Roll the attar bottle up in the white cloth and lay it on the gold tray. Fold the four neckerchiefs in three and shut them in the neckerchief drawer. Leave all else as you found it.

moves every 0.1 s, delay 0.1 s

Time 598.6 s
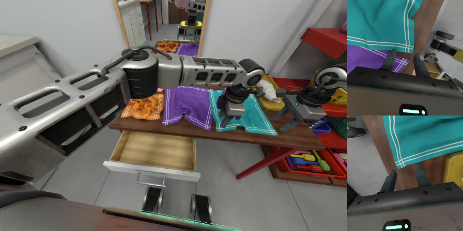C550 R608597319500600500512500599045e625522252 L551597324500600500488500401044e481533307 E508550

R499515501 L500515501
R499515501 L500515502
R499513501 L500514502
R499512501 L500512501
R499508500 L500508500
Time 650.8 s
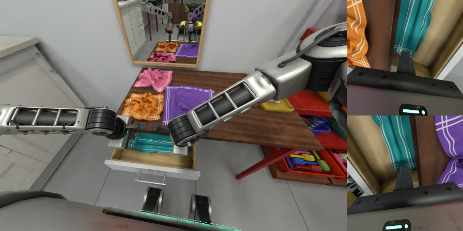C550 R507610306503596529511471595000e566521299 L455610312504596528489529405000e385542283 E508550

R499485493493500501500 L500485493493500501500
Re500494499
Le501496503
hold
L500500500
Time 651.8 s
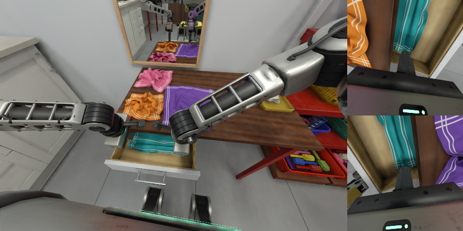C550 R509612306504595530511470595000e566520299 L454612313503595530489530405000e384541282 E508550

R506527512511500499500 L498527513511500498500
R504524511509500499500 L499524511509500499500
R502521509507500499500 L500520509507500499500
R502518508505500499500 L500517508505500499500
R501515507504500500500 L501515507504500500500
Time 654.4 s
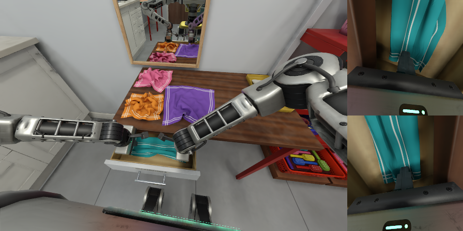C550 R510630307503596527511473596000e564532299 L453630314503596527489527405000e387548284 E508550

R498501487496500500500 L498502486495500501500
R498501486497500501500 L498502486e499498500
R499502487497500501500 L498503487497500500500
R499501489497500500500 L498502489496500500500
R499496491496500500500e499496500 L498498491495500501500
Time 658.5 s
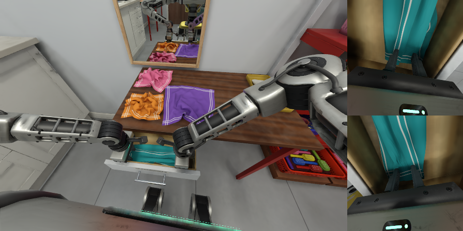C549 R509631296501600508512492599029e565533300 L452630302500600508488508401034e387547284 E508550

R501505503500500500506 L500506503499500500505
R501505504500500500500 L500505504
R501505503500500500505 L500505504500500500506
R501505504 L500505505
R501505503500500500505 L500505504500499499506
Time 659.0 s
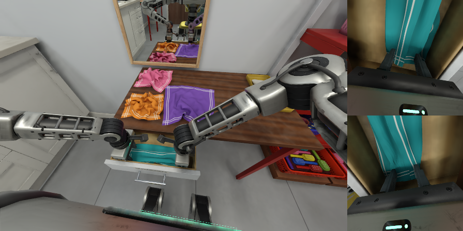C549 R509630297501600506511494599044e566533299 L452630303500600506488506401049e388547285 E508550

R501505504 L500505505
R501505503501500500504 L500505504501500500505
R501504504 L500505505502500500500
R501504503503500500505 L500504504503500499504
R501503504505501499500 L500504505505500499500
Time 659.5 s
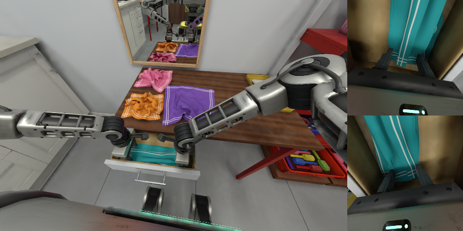C549 R509630298500600505511495599053e566533299 L452630305500600505488505401060e388547286 E508550

R501503503506501499504 L500504504506500499504
R501503504506500499500 L500504504507500499500
R501504503505500500500 L500504503506500499497
hold
hold
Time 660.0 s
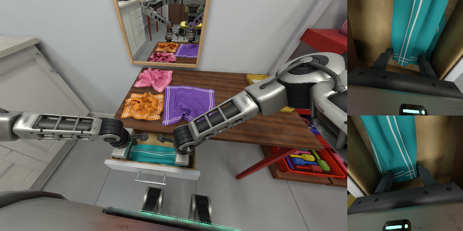C549 R509630299501599512512488599062e566532300 L453630306501599512488512401066e387547285 E508550

hold
hold
R501499501500500500500 L499499502501500500500
R500494500499500500500 L499494500499500500503
R499491497498500500500e501492500 L499491498498500500500
R499490496498500500490e501490501 L500490496498500500487
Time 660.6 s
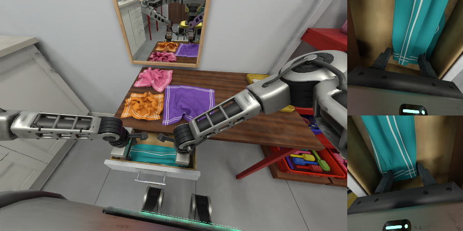C550 R509628299501599510512490599062e566531299 L452628305501600510488510401069e387546284 E508550

R499495495497500501500 L500495495498499500500e498497500
R499499494497500501483 L499500493497500500479
R500499495498500500500 L499500493498500500500
R500502494498500500490 L499502492498500500486
R499502495498500500500 L499501493498500500500
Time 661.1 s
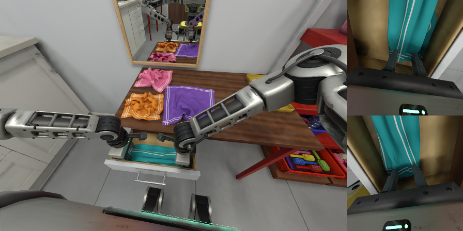C550 R509626296501600506512494599027e567529299 L452626302501600506488506401022e386545284 E508550

R499502496498500500500 L499502495498500500500
R500503498 L500504497
R500505499 L500505499
R500508500 L500507500
R500510500 L500509500
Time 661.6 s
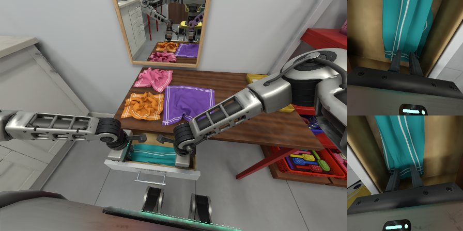C550 R509628295501600504512496599027e566531299 L452628300501600504488504401021e386545284 E508550

R500510500 L500510500
R500508500 L500509500
R500505500500500500497 L500505500500500500497
L500505500500500500509
hold
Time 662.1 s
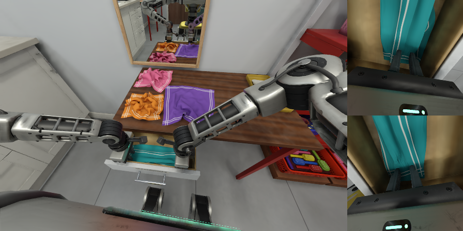C549 R508631295501600503512496599024e566533299 L452631301501600504488504401019e387547284 E508550

hold
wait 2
R501504501500500500505 L500505500499500500504
R501504502500500500509 L500505501499500500509
L500505502
R501504501499500501505 L500505502500500500507
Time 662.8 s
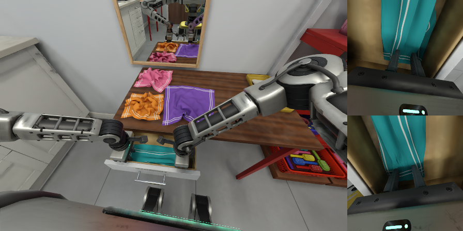C550 R509631295501600503512497599033e566533299 L452631301500600503488503401028e387547285 E508550

R501504502 L500505503
R501504501500500500505 L500505502499500500506
R501504502500500500500 L500505503
R501504502499500500506 L500505502499500499506
L500505504
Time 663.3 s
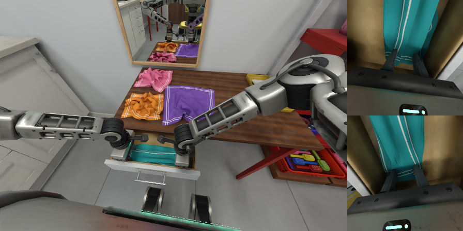C549 R509631296500600503511497599042e566533299 L452631302500600502488502401040e388547286 E508550

R501504501500500500504 L499505503500499500506
R501504502 L500505504
R501504502500500500503 L500505502500500500503
L500505503
R501504501
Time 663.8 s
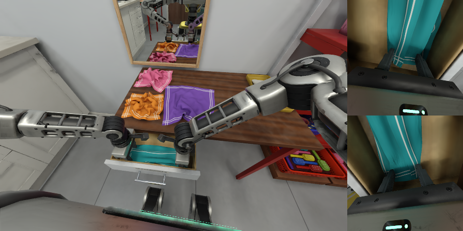C549 R509631297500600502511498599054e566533299 L452631303500600501488501401054e388547286 E508550

L499505502
R501504501500500500500
hold
hold
R501498501 L499498501
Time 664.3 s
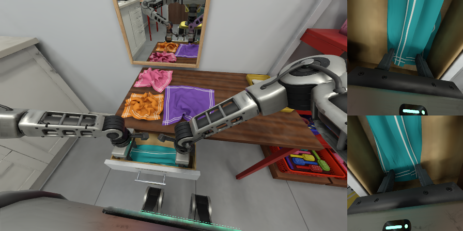C549 R509631297500600501511499599054e567533299 L452631303500600501488501401054e388547286 E508550

R501492500501500500500 L499492501
R500488499502500500500 L500488500503500500500
R499487498502500500490 L501488498503500500490
R496492497501500500491 L502493496502500499491
R492498496501500499471 L504497494501500499471
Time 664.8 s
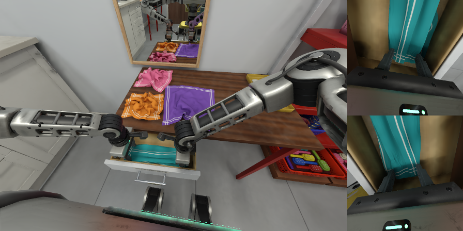C550 R509626296500600503511497599054e567530299 L452627303500600503488503401054e387545285 E508550

R487500495 L507500492
R483501494501500500467 L511501490501500500460
R483501494 L511502490501500500477
R485502495 L509502491500500500495
R491503498 L505503494500500500500
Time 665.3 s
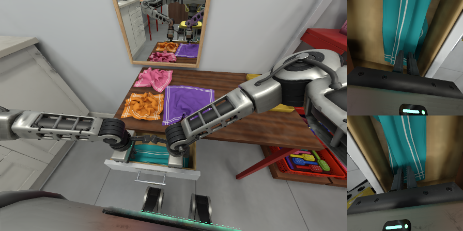C550 R502626294501600505511495599010e561531300 L456626299501600505488505401010e389547286 E508550

R497505499 L502504498
R500508500 L501507500
R500510500 L500510500
R500510500 L500511500
R500509500 L500509500
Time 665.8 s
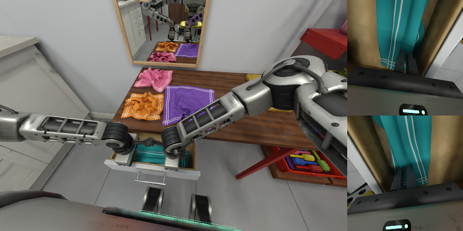C550 R500629293501600505512495599010e558534300 L458629297501600505488505401007e390549287 E508550

L500505500
R500502500501500500497
hold
R501502500500500500505
hold
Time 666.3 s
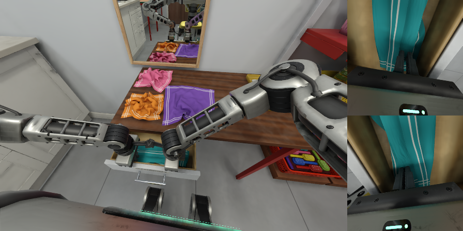C550 R500631293500600506511494599004e558535300 L458631297501600505488505401007e390550287 E508550

hold
hold
R500502501500500499505 L500503501500500500505
R501502502500500499511 L500503502500500500511
R501503503 L500503503
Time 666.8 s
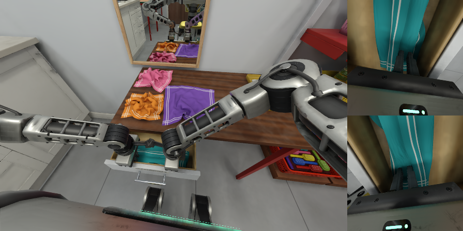C550 R499631294501600506511494599018e558535300 L458631298501600506488506401018e391550287 E508550

R501503503499500500506 L500503503499500500508
R501503504 L500503504e502498503
R501503503500501500507 L500503504500500500508e502498503
R502503504 L500503505
R502503504500500500507 L500504505500500500507
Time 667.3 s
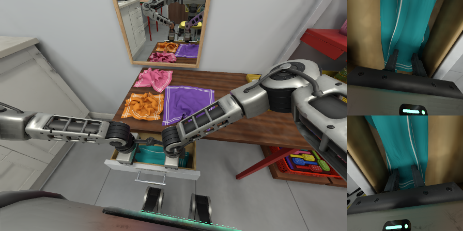C550 R500631295500600505512495599031e558535300 L458631299500600505488505401034e391549288 E508550

R502503505 L500503506
R501503505500500499506 L500503506500500500508
R501503505 L500503506
R501503504500500500506 L500503505501499500505
R502503505 L500503506
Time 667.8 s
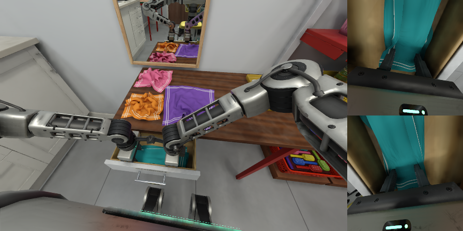C550 R500631297501600504511496599044e559535300 L458631301500600503488503401049e392549289 E508550

R501503504500500500503 L500503505500500500505
R501503504 L500503505
R501503503 L500503504
R501503503 L500503503501500500497
hold
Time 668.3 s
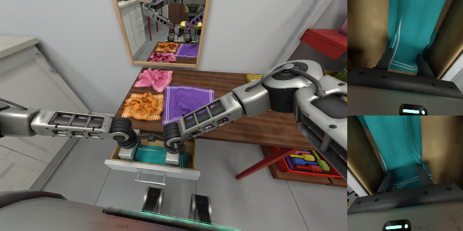C549 R500631298500600503511497599054e559535300 L458631303500600503488503401059e392549290 E508550

L499503502
hold
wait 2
R501498503504501499500 L499499503504500499503
R501492504508501499500e494489501 L500493504508500499500
R500487503508500499500e493485501 L500488503508500499500
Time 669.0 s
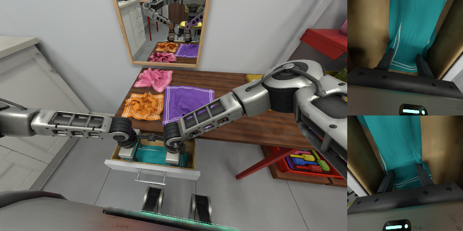C550 R500630299501600506512494599054e559533300 L458630304501600506488506401059e392549289 E508550

R501483503506500499500 L500483503506500499497
R502480503504500499500 L500479503504500500500
R502476503 L501476503
R504472503 L500472503
R506470503 L500470504
